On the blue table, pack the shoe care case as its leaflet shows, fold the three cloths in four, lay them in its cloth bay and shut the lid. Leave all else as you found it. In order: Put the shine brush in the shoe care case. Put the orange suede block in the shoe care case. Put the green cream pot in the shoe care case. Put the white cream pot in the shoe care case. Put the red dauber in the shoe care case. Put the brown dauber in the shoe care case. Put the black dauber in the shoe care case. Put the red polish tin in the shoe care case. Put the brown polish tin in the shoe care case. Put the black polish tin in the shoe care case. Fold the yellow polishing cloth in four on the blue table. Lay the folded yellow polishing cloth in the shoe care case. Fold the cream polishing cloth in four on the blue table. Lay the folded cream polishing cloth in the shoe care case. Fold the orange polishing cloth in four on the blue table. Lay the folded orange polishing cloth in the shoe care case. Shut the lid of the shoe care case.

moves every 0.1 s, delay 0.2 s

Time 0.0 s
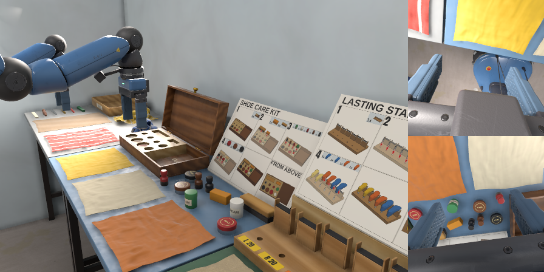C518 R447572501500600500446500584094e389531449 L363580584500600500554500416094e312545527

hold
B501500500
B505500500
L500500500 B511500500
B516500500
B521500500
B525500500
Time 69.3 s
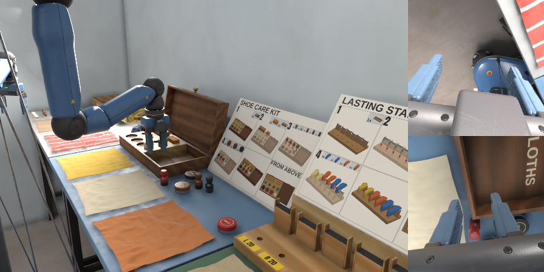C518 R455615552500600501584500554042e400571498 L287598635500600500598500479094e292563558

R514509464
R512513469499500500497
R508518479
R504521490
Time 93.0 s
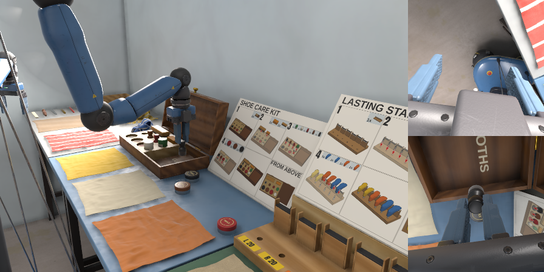C518 R476607561500600500584500554008e417569512 L287598635500600500598500479094e292563558

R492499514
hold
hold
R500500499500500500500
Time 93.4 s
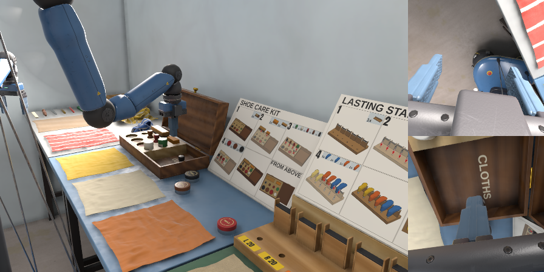C518 R469606574500600500584500554000e417568517 L287598635500600500598500479094e292563558

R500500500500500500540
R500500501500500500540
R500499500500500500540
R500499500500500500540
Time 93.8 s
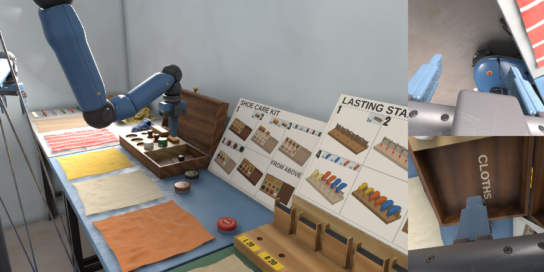C518 R469606574500600500584500554000e417568517 L287598634500600500598500479094e292563558

R500500499500500500540
R500500500500500500531
hold
hold
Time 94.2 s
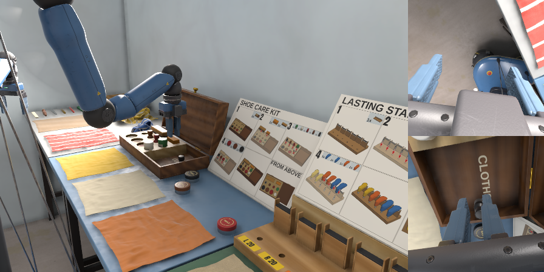C518 R469606574500600500584500554027e417568517 L287598635500600500598500479094e292563558

hold
hold
R504502493
R508506486
